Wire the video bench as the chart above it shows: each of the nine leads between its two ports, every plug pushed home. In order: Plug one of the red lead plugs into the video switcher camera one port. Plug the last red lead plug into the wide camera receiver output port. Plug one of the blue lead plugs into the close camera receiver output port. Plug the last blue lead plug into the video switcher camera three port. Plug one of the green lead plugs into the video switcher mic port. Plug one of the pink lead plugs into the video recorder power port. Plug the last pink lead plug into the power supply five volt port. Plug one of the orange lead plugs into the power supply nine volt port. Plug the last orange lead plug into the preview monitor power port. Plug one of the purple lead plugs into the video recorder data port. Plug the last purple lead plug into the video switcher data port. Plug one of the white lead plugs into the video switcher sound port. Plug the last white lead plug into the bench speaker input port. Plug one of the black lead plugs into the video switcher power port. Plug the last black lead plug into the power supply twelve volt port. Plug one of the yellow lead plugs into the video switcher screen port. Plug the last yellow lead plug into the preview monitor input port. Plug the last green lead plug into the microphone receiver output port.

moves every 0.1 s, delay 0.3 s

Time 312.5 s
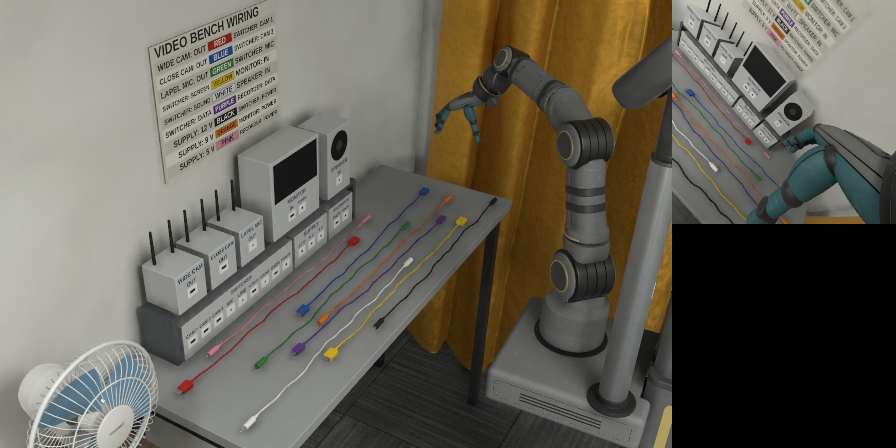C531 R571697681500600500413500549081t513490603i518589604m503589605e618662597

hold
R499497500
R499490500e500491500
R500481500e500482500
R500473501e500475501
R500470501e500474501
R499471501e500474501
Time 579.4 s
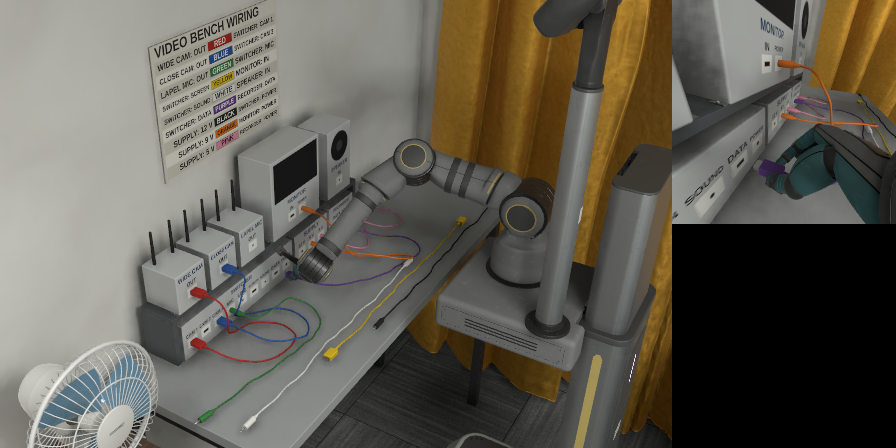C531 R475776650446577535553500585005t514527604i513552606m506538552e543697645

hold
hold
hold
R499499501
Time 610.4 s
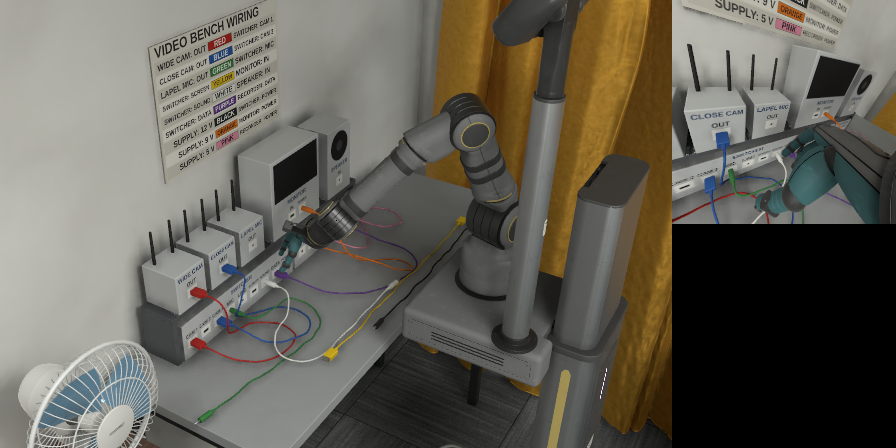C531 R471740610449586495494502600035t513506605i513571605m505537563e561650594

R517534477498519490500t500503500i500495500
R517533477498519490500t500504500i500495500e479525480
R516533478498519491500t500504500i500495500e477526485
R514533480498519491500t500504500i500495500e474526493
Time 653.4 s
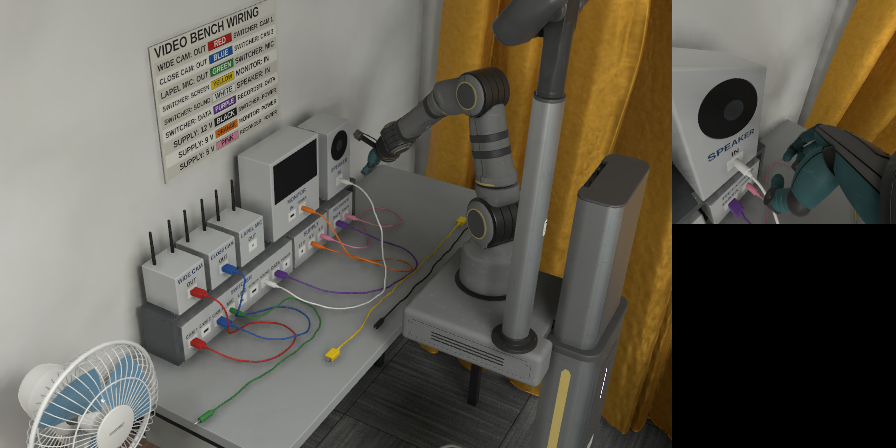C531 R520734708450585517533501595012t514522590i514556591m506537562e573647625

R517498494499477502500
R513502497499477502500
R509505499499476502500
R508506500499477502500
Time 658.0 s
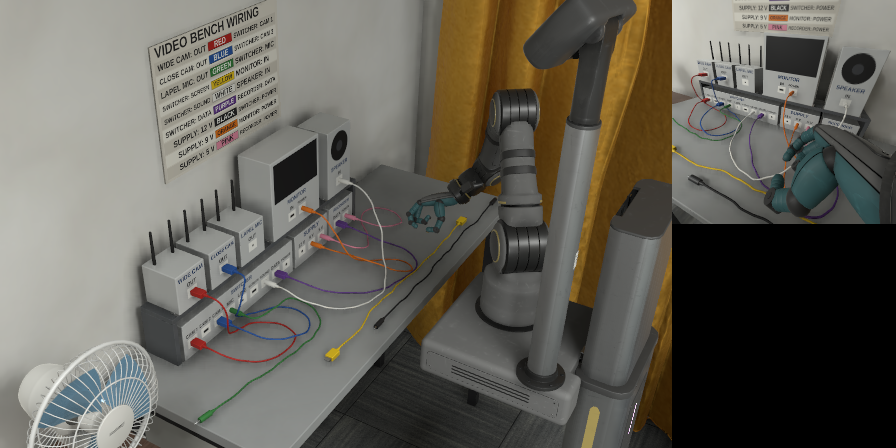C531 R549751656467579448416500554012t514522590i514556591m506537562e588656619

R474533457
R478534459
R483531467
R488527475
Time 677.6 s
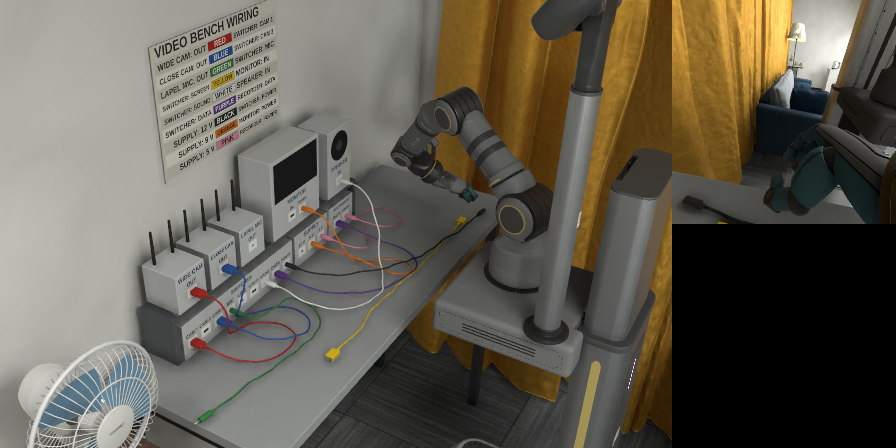C531 R585757715544579543570500429011t514523591i514556591m505536562e566671655

hold
hold
hold
hold
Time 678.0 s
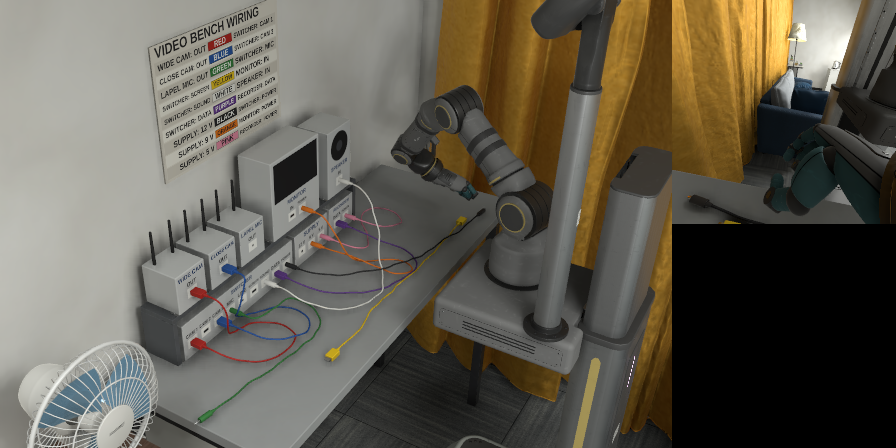C531 R585757715544579543570500429011t514523591i514556591m505536562e566671657

R503502503500499500500
R506504508500497500500
R512507517500494500500
R516510524500491501500
R520515530500489501500
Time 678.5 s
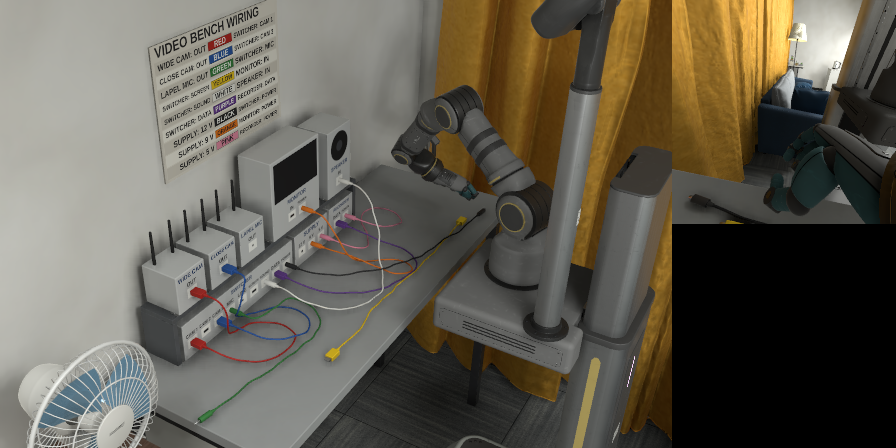C531 R586757716544579544571500429011t514523591i514556591m505536562e566671657

R520520532500488500500
R519526531500489500500
R516531527500491500500
R512532520501494500500
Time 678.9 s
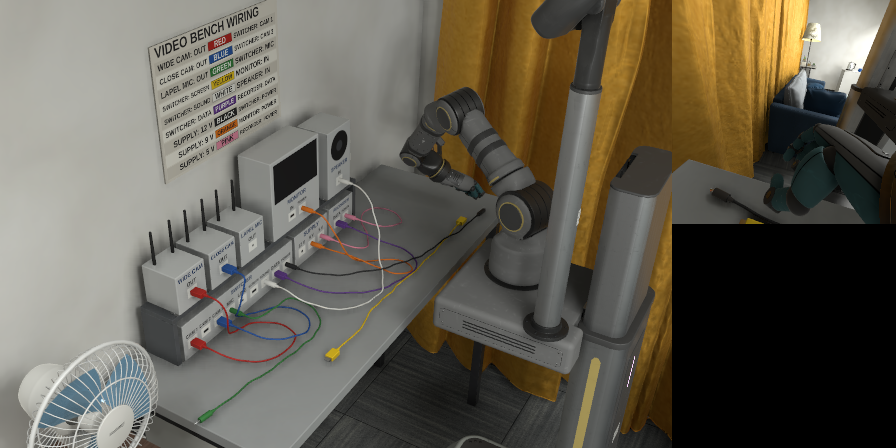C531 R591761725538579548578500437011t514523591i514556591m505536562e568673661

R508529513501496500500
R504522507
R502514503
hold
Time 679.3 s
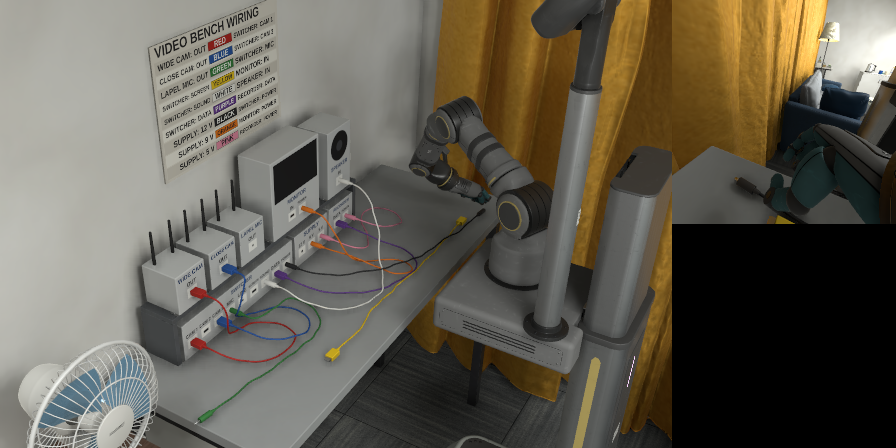C531 R597772734534579551584500445011t514523591i514556591m505536562e569681667

hold
hold
R501502503500501500500
R503506506500502500500
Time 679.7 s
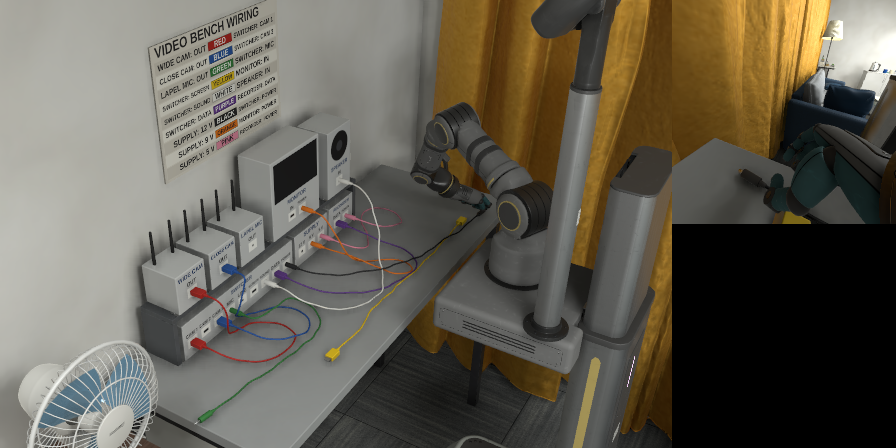C531 R597777735533579552584500446011t514523591i514556591m505536562e568686669

R506512512500505500500
R509517516500507500500
R510519517500508500500
R509519514500506500500e513530515
R506517510500504500500
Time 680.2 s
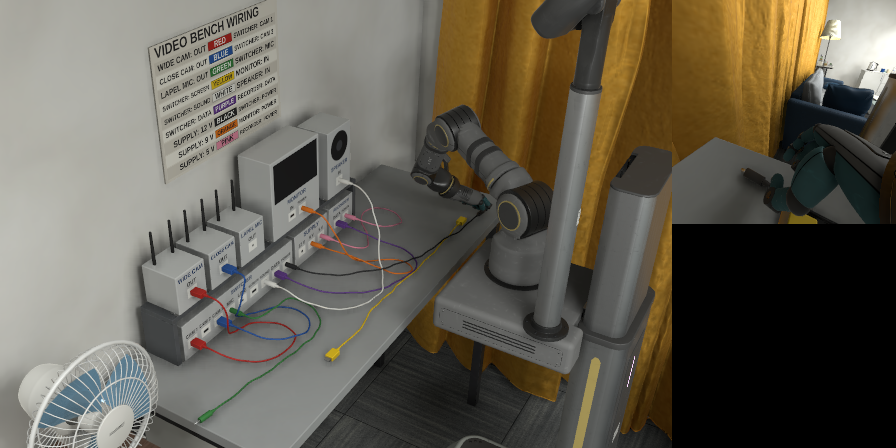C531 R598779737535579551583500444011t514523591i514556591m505536562e569689671

R504514507
R502510504
R502507502
R501503501
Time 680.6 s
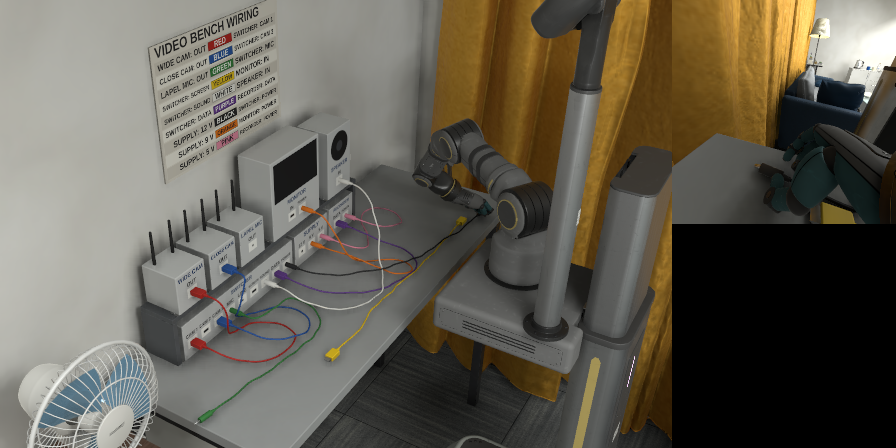C531 R602785742539579548578500437011t514523591i514556591m505536562e573700676

hold
hold
Rt500504500i500495500
hold
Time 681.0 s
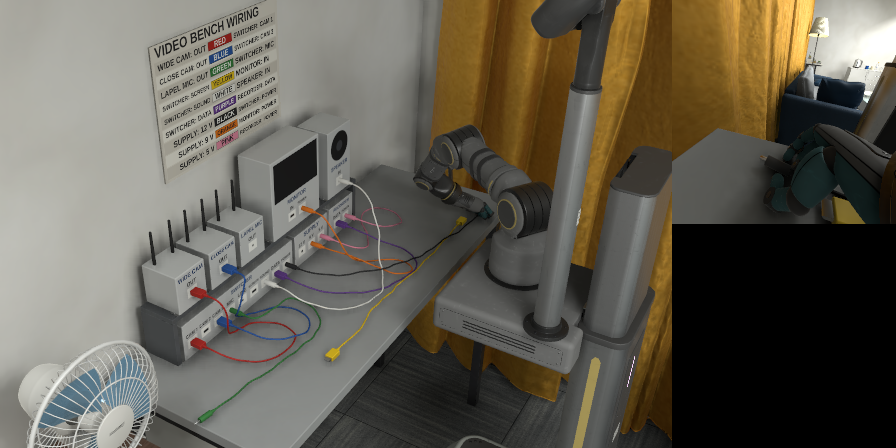C531 R602788743539579548578500437011t514523591i514556591m505536562e574703677

Ri501495500
Rt501502500i501495500
Rt500502500i500495500
Rt500502500i500495500
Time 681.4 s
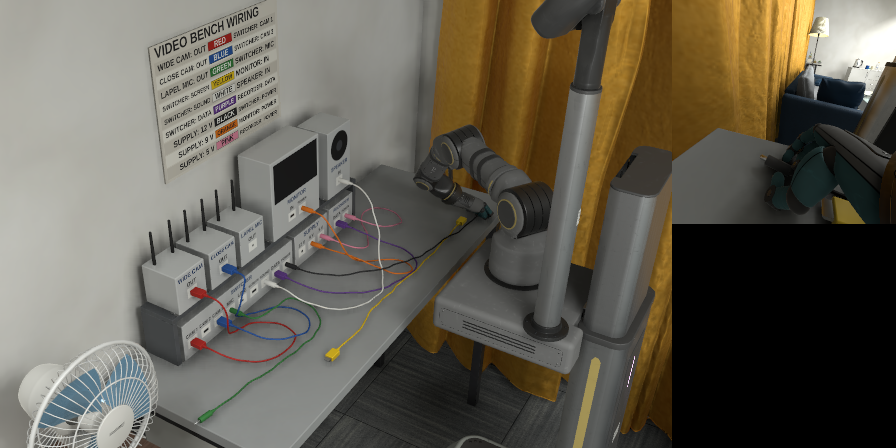C531 R602788743539579548578500437007t514525591i515553592m506536562e574703677

Rt500499499i500499499
Rt501503497i501496497m500500499
Rt501507496i502493495m500500497
Rt501508496
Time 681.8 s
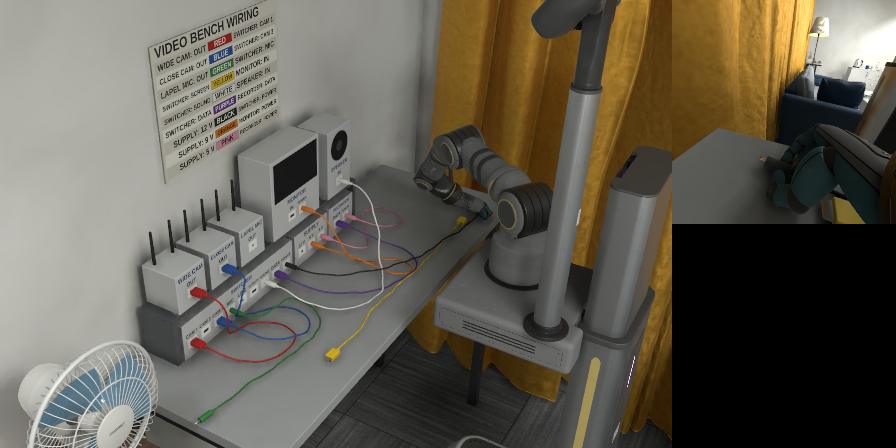C531 R602788743539579548578500437003t514527591i515549592m506536562e574703677

Rt501509497i501492497m500500497
Rt500505498i500495498m500500497
Rt500503499i500497499
Rm500500497
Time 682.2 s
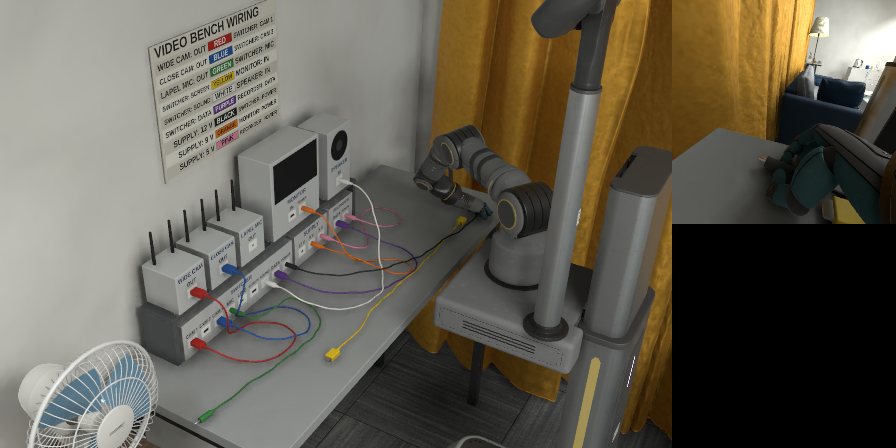C531 R602788743539579548578500437002t515528589i516547590m506536559e574703677

hold
Rm500500498
hold
hold
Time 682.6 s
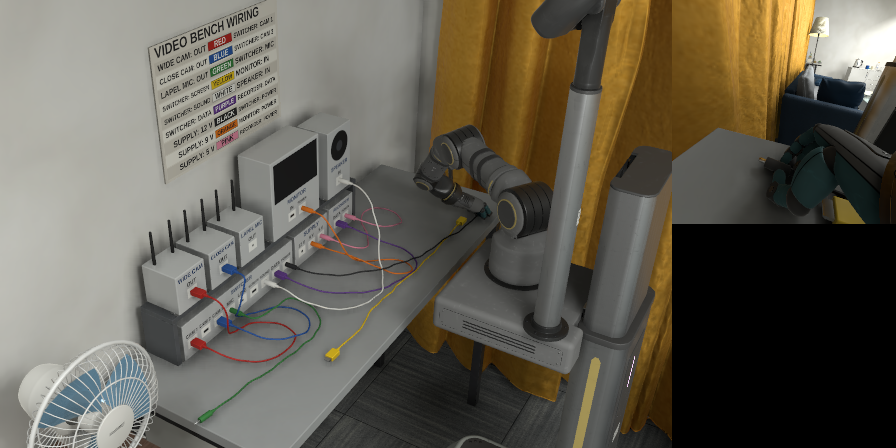C531 R602788743539579548578500437002t515527590i516548591m506536556e574703677

R500498500t501505498i501495498m500501499
R500495500
R498490499t501506498m500501499
R496484497500498500500i501494497
R489476493500495500500
R482470488500491500500
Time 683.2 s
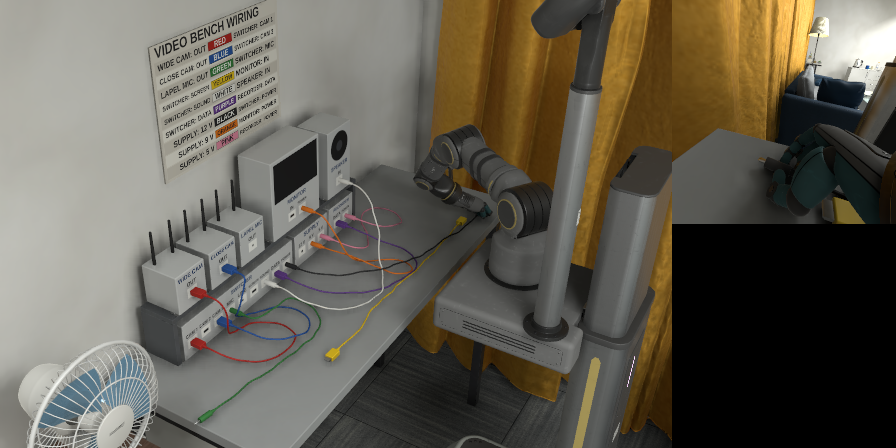C531 R602788743539579548578500437002t515527590i516547591m506537554e574703677

R473463483500487500500
R466459479500483500500t501507497i501493496
R460456479500480500500t501508497i501492496
R457455480500479500500t501509496i501491495
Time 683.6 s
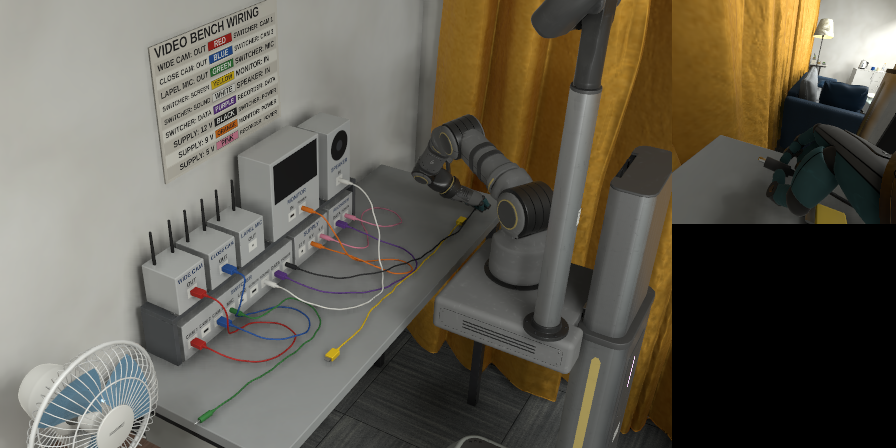C531 R599781741536579550581500441002t515527590i516547592m506538553e572694674

R456454483500478500500t501511495i501490494
R455454485499478500500t501512495i502489494
R455454487499477500500t502512494i501489493
R455454487500477500500
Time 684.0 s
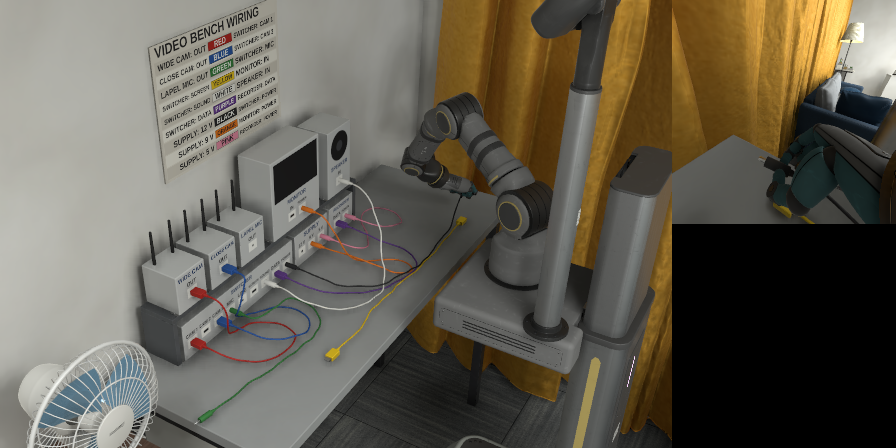C531 R586766734524579557592500461002t515528590i515547591m506538553e568676663

R456456486500477499500t503509496i499493496m500500499
R456459483500477499500t502506498i501496498
R457466476500477500500
R459473468500477500500t501506497i501494497
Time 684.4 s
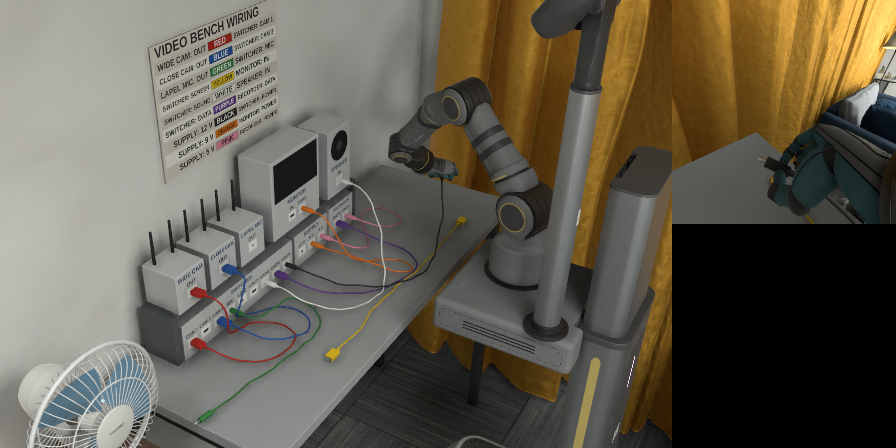C531 R569749729507579561599501488002t514528590i516546591m506538553e570663651

R461483459500478500500i501495497
R462490453500478500500i501494497
R463495449500478500500t501508496i501493496
R463497447500477500500t501509496i502492496
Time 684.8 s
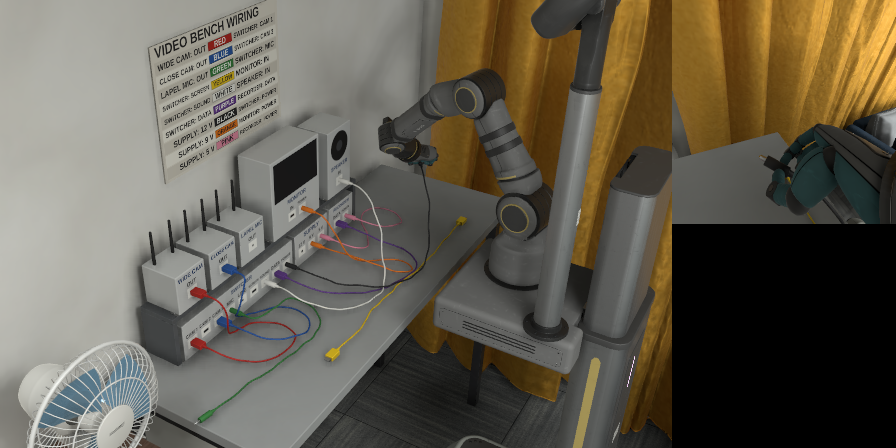C531 R553737721490579561599500517002t515527591i516547592m506538552e574654640

R463497446499477500500t501510496i502491495
R463497447499478500500t501511495i502490494
R462497449499478500500t502512494i501488493
R461498452500479500500
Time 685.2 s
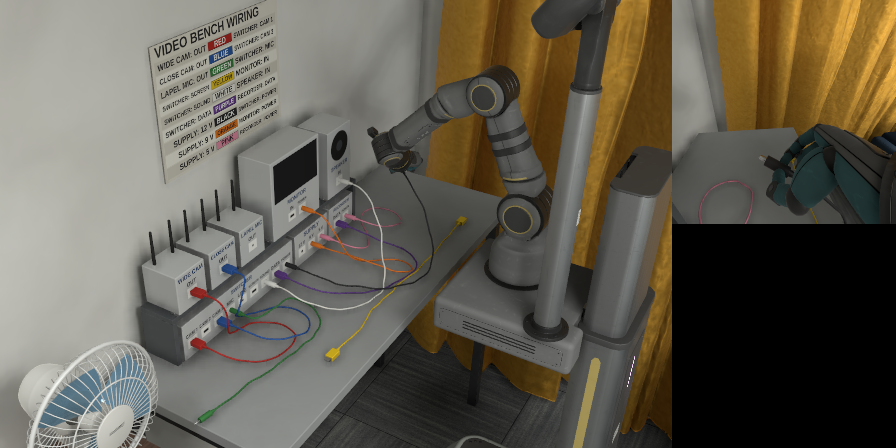C531 R539734704473578556590500543002t515528590i516547591m506538552e579649630

R456499460500480500500i502489493
R452502470500483500500t501508496i501492496
R448509481499485500500t501505498i501495498
R446517489499488500500t501506497i501495497
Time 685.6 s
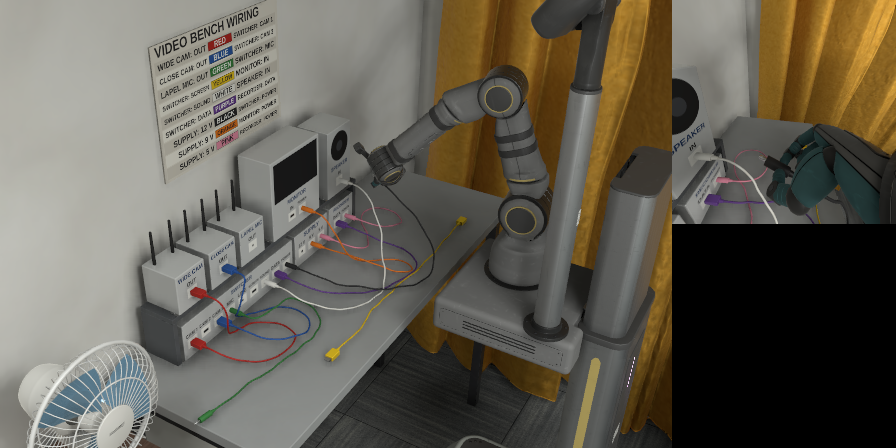C531 R525733685459579547575500566002t515528590i516547591m506538552e583647625

R448528494500489500500
R453538496500491500500t501508497i501493496e456525507
R463547497500493501500t501509496i501492495
R474552497500495501500t501510496i501491495
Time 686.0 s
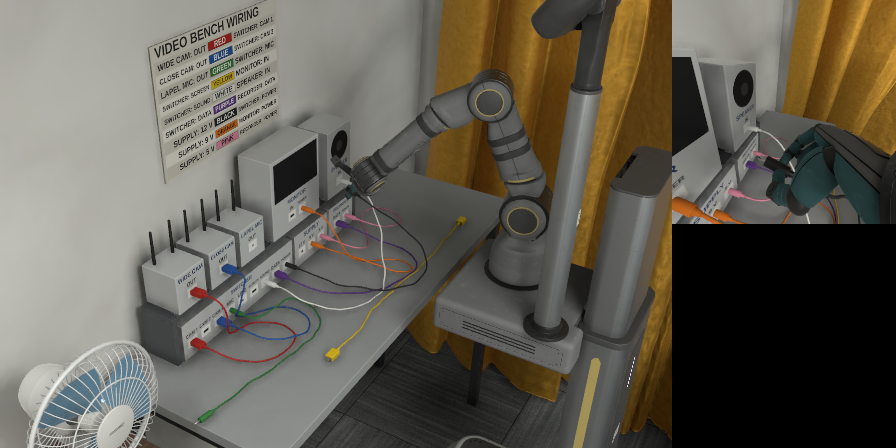C531 R508735676452579538562500579002t515528590i516547592m506538552e575650625

R488558497t501511495i502490494
R497561497t502512494i503489493
R500560498t501511495
R499554500t500507497i501492496
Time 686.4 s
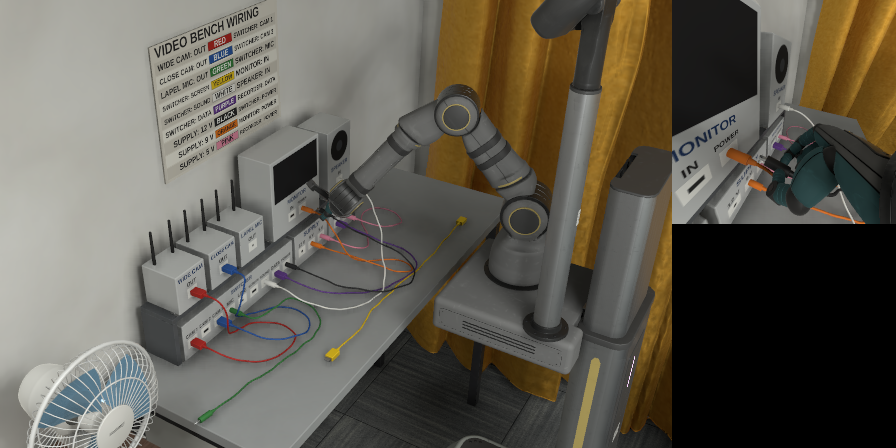C531 R493750674449579534554500584002t515528590i515547591m506538552e560660628

R494544504t500506497i501493497
R489534508t500507496i501492496
R487523510t501509496i502491495
R488515509t501508497i502492496
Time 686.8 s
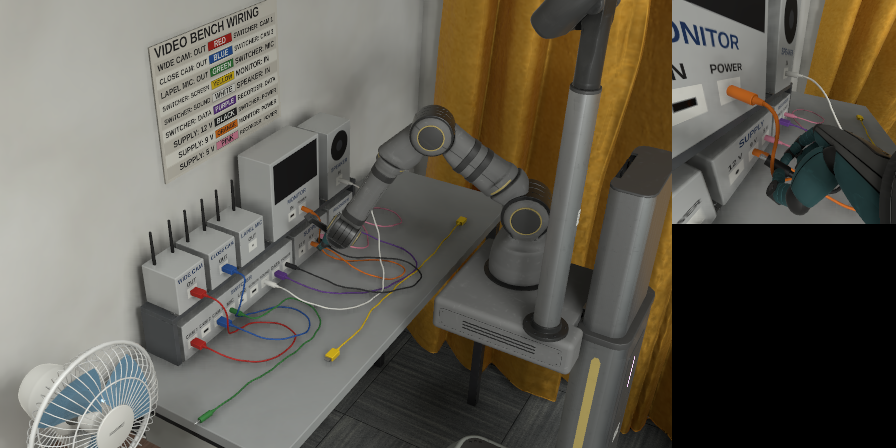C531 R492771673448579533554500584002t515528590i515547591m506538552e548672629

R491507507t500506498i501494497
R494503505
hold
hold
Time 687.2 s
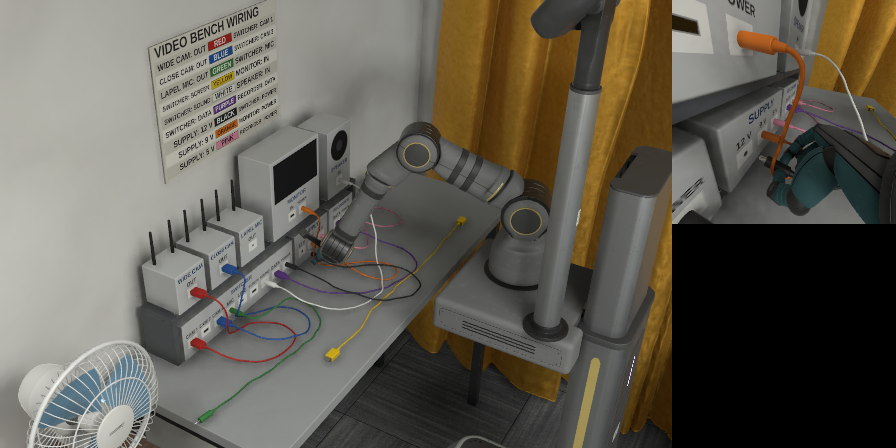C531 R488781676448579533554500584002t515528590i516547592m506538552e543681631

hold
R499497501497501495500
R498496501494502491500
R497496503494502491500
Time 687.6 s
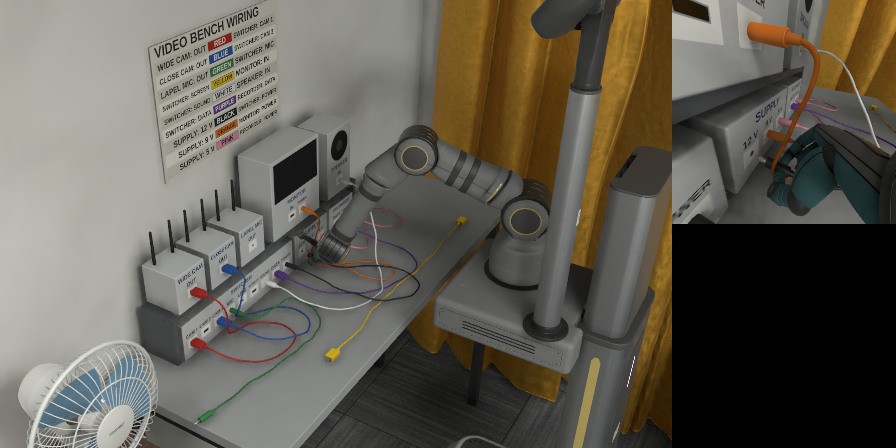C531 R486782677448579533553500585002t514528590i515547592m506538552e542683631

R496497503495501494500
R495498504
R494499504
R495500504
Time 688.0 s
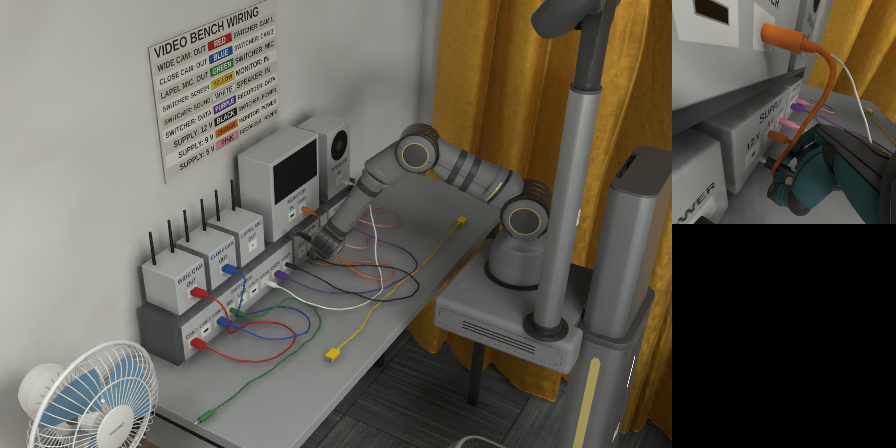C531 R486781677455584530555500584002t514528590i515547592m506538552e543682633

R495500503
hold
Rt501507497i501493496
Rt502508497i502492496
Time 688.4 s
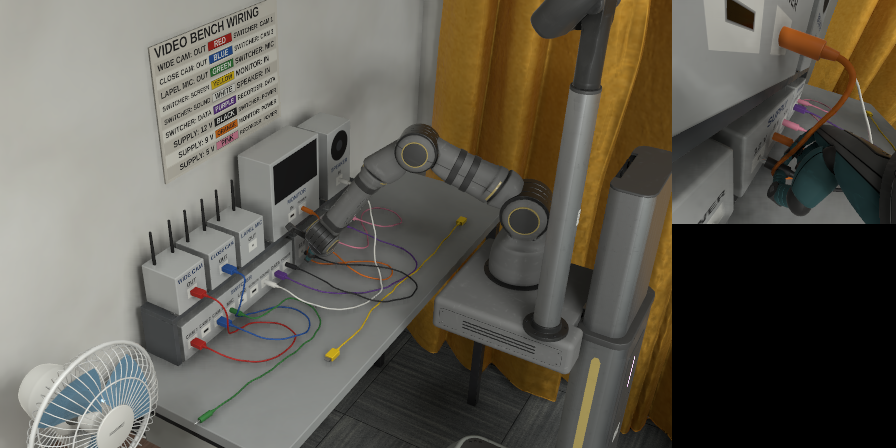C531 R484781678457586528555500583002t514528590i515547592m506538552e543683635

Rt502509496i502490495
Rt502510495i502489494
Rt502513494i502487492
R498499501t502515492i502485490
